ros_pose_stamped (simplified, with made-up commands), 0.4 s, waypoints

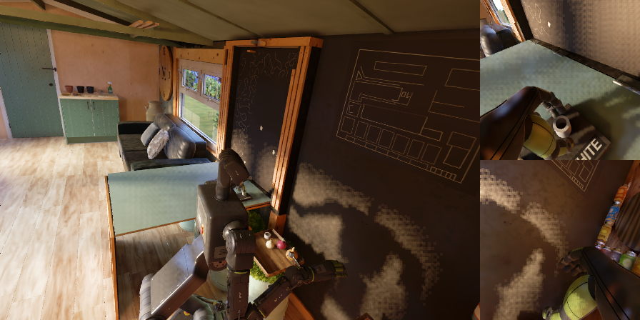R 488 -281 930, 77 7 -63, 63 -19 75, 70, tips 15 4 124, 21 89 125, 4 90 125, -12 90 122, -28 92 108. L 450 735 771, 42 -1 -91, -14 -99 -5, 42, tips 15 -18 124, 24 -75 125, 6 -75 125, -10 -40 62, -21 -39 56. Base. Camera -279 -902 1761, 35 86 -37, 94 -33 11
right_pose: {position: {x: 0.4882, y: -0.2812, z: 0.9305}, orientation: {x: 0.687, y: 0.586, z: 0.351, w: 0.248}}
right_gripper: {position: 0.0704}
right_thumb: {thumb_x: 0.0148, thumb_y: 0.0043, thumb_z: 0.1241}
right_index: {index_x: 0.0209, index_y: 0.0894, index_z: 0.1252}
right_middle: {middle_x: 0.0038, middle_y: 0.0898, middle_z: 0.1252}
right_ring: {ring_x: -0.0124, ring_y: 0.0899, ring_z: 0.1215}
right_little: {little_x: -0.0279, little_y: 0.0915, little_z: 0.1084}
left_pose: {position: {x: 0.4501, y: 0.7349, z: 0.7711}, orientation: {x: -0.974, y: 0.075, z: -0.212, w: 0.010}}
left_gripper: {position: 0.0421}
left_thumb: {thumb_x: 0.0153, thumb_y: -0.0181, thumb_z: 0.1245}
left_index: {index_x: 0.0239, index_y: -0.0750, index_z: 0.1252}
left_middle: {middle_x: 0.0058, middle_y: -0.0754, middle_z: 0.1250}
left_ring: {ring_x: -0.0097, ring_y: -0.0404, ring_z: 0.0624}
left_little: {little_x: -0.0214, little_y: -0.0395, little_z: 0.0561}
base: {forward: 0.0000, left: 0.0000, turn_left: 0.000}

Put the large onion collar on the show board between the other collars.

right_pose: {position: {x: 0.4882, y: -0.2811, z: 0.9305}, orientation: {x: 0.687, y: 0.586, z: 0.351, w: 0.247}}
right_gripper: {position: 0.0698}
right_thumb: {thumb_x: 0.0148, thumb_y: 0.0037, thumb_z: 0.1242}
right_index: {index_x: 0.0209, index_y: 0.0896, index_z: 0.1252}
right_middle: {middle_x: 0.0038, middle_y: 0.0892, middle_z: 0.1259}
right_ring: {ring_x: -0.0124, ring_y: 0.0897, ring_z: 0.1215}
right_little: {little_x: -0.0279, little_y: 0.0913, little_z: 0.1088}
left_pose: {position: {x: 0.4476, y: 0.7350, z: 0.7863}, orientation: {x: -0.974, y: 0.075, z: -0.213, w: 0.011}}
left_gripper: {position: 0.0497}
left_thumb: {thumb_x: 0.0153, thumb_y: -0.0119, thumb_z: 0.1244}
left_index: {index_x: 0.0239, index_y: -0.0811, index_z: 0.1252}
left_middle: {middle_x: 0.0066, middle_y: -0.0814, middle_z: 0.1250}
left_ring: {ring_x: -0.0097, ring_y: -0.0406, ring_z: 0.0658}
left_little: {little_x: -0.0214, little_y: -0.0395, little_z: 0.0581}
